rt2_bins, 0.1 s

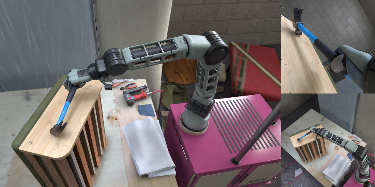R 954 46 542, 48 -11 -87, 87 18 46, 0, tips 9 40 101, 16 39 104, 2 43 104, -9 38 100, -23 39 91. Camera 826 672 1167, -17 -67 -73, -98 19 5

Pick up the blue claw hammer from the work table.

0 126 129 124 134 137 126 255 128 127 128 128 129 128 128 129 127 128 130 128 127 130 128
